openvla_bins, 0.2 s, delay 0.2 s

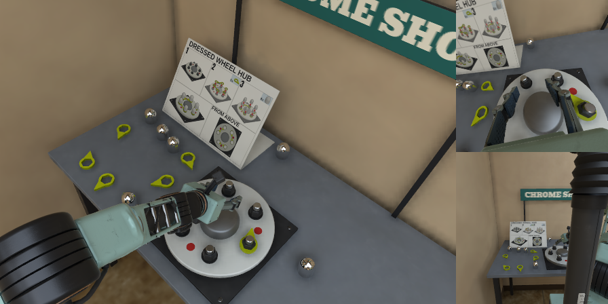R -10 117 990, 36 -1 93, 84 43 -32, 69. Base. Camera 951, 6 -67 -74

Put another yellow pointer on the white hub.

108 110 154 130 119 117 127 128 128 128
